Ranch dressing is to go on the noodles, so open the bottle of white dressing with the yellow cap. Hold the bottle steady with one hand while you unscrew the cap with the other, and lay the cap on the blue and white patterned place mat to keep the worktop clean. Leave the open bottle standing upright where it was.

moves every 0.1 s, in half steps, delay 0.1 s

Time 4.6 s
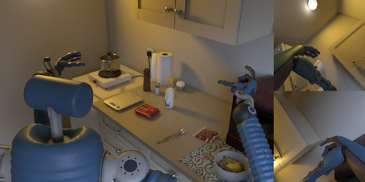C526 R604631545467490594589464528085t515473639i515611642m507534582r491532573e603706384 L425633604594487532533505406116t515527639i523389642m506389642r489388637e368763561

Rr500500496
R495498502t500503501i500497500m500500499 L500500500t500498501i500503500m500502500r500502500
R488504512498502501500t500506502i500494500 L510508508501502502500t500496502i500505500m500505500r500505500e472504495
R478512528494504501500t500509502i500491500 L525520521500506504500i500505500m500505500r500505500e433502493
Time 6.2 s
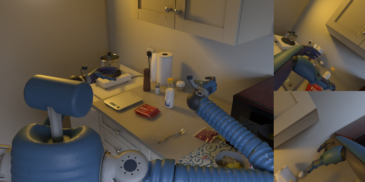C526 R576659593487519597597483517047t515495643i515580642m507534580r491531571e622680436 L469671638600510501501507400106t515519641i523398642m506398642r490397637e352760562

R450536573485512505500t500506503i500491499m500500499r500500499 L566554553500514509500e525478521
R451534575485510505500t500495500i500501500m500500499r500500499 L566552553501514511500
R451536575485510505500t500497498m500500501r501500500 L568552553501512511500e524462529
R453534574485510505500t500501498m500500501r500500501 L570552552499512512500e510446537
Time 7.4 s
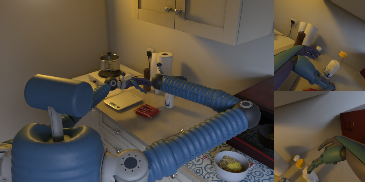C526 R551684647503550586600499497045t515499643i515583642m507534580r491531571e604656509 L518707668590531470468501405106t515519641i523398642m506398642r490397637e380732579

R475510560 L565524517501506506500
R483504534 L541514508e550472504
R491500513500500500500 L518502501e522480505
hold
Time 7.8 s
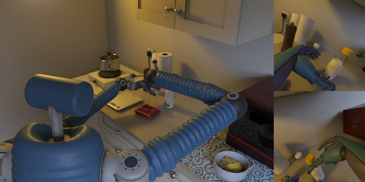C526 R547686656505553585600500494045t515499643i515583642m507534580r491531571e598654518 L528712671588534467465500406106t515519641i523398642m506398642r490397637e390726580

hold
hold
hold
hold
R498492496 L497494497
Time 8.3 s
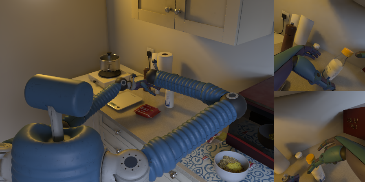C526 R547686656505553585600500495045t515499643i515583642m507534580r491531571e598654518 L528712671588534468466500406106t515519641i523398642m506398642r490397637e390726580

R496490495 L496492495
hold
hold
R499496498
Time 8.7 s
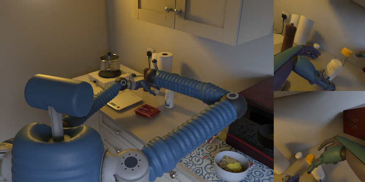C526 R547686656505553585600500495045t515499643i515583642m507534580r491531571e598654518 L528712671588534468466500406106t515519641i523398642m506398642r490397637e390726580

hold
L512496492t500496500i500503500m500504500r500504500e514488502
L536498483t500495500i500504500m500505500r500505500e519472507
L562504472t500495500i500504500m500505500r500505500e529460511
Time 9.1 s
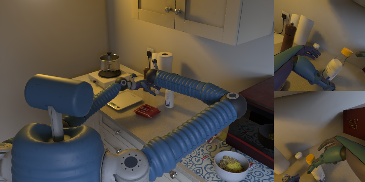C526 R547686656505553585600500495045t515499643i515583642m507534580r491531571e598654518 L531712670588534468466500406101t515516641i523400642m506400642r490399637e391724581

L580512463t499497503i500504500m500505500r500505500e539452509
L585520459t500495500i500504500m500505500r500505500e545452506
L575520457500500500500t500498501i500504500m500505500r500505500e544458504
L553516463t500502499i500505500m500505500r500505500e533472500
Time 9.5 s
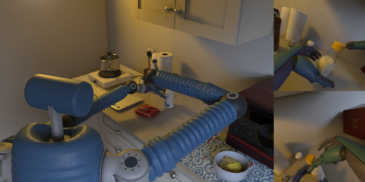C526 R547686656505553585600500495045t515499643i515583642m507534580r491531571e598654518 L550717662588534467465500406088t515510643i523406642m506408642r490407637e397714583

L529506476t500502501i500505500m500505500r500505500e524482500
L510502484t500495499i500505500m500505500r500505500e519492498
L502496490i500505500m500505500r500505500
Lt500493498i500505500m500505500r500505500
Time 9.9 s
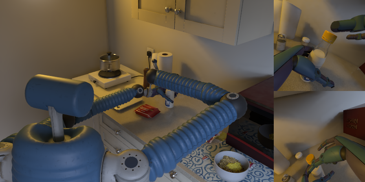C526 R547686656505553585600500495045t515499643i515583642m507534580r491531571e598654518 L554719659588533467465500406084t515511643i523412642m506413642r490413637e398711583

R497498497 L498498496i500505500m500505500r500505500
R497496499 Lt500497500i500505500m500505500r499500500
Lt500496501i500505500m500505500r500499500
Lt500495501i500505500m500505500
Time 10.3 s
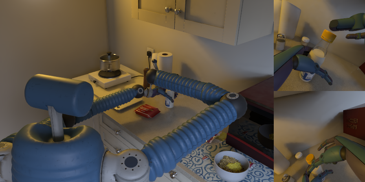C526 R547686656505553585600500495045t515499643i515583642m507534580r491531571e598654518 L554719658588534467465500406071t515505642i523419642m506420642r489415637e398711583

Lt500495501i500505500m500505500
Lt500495501i500505500m500505500
L498494496t500495501i500499500m500505500
Lt500495501i500498500m500505500
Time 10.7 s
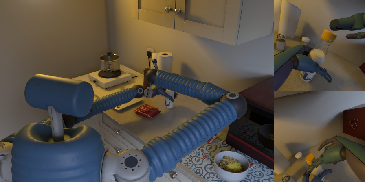C526 R547686656505553585600500495045t515499643i515583642m507534580r491531571e598654518 L554719659588534467465500406058t515499643i523424642m506427642r490415637e398711583

Lt500496500m500505500
Lt500496500m500505500
Lt499500500m500505500
Lt500501500m500506500
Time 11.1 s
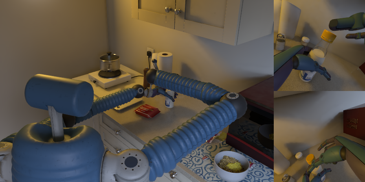C526 R547686656505553585600500495045t515499643i515583642m507534580r491531571e598654518 L554719658588534467465500406052t515494644i523422642m506431643r490415637e398711583

Lt500490502i500506499m500503499r500501500
Lt502466502i499517496m500508496r500504500
L496494495t503446496i498526492m500514493r500507499
Lt503444492i497527491m500517492r500508499
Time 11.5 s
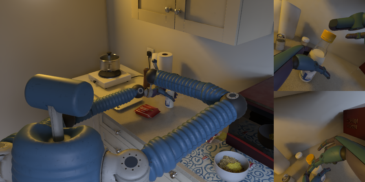C526 R547686656505553585600500495045t515499643i515583642m507534580r491531571e598654518 L554719658588534467465500406037t515482646i523428640m506433642r490417637e398711583

Lt504449492i498526493m499518492r500509499
Li498523495m499518493r500510499
hold
R497496499t500501500i500499500
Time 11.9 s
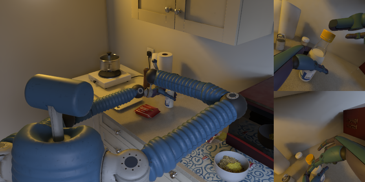C526 R547686656505553585600500495045t515499643i515583642m507534580r491531571e598654518 L554718658588533467465500406028t514474648i522428639m505434641r490419637e398711583

R496500511t500505500i500495500 L497498497
R496506524 Le511494499
R496516535t500505501i500495500 L495500498
R497522541t499505500i500495500e477510532 L495502498e509492500
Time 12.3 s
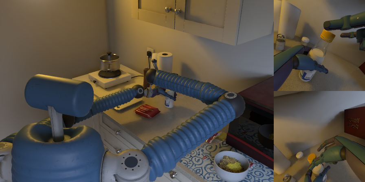C526 R547688661505553585600500495037t516505643i515577642m506535580r491531571e596656522 L554719658589533468465501406028t515474648i522428639m506434641r490419638e397710584

R492522541i500495500e475508536
R489518534t499505500i500496500e477512532 L497502497t503456490i498522496m500517494r500509498
R488512523t499505500i500501500e481510526
R491506513t499505500i500501500
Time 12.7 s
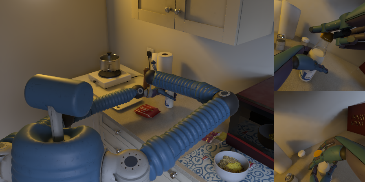C526 R545693668505553585600499494030t516510644i515574642m506536580r491531571e591656527 L554719658589533468465501406028t515474647i522427639m506434641r490419638e397708584

R496500506t499505500
R497500503t499505500
Rt499505500
Rt499505500
Rt499509501i500491498m500498500r500500499
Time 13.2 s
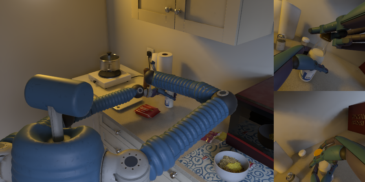C526 R545693669505553585600499494025t516515644i515575642m506536579r491531571e591656528 L554718659588533467465500406028t515474647i522427639m506434641r490419638e397709584

Rt500531500i502471491m500498498r500500497
Rt502553493i505455480m500500496r500500496
Rt503557489i506451475r500500496 Li499523497m499517494
Rt503554487i506449473m500500496r500501496
Rm500500496r500501496
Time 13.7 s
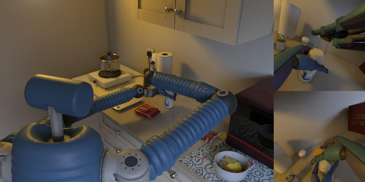C526 R545693669506553585600499494012t516530647i514573641m506539577r491532566e591656528 L554719659588534467465500406029t516474647i522426640m506433642r490419637e397708584

Rt503544488i506445472m500500496r500501497
Ri505444471m500500497r500501497
Rr500501497
hold
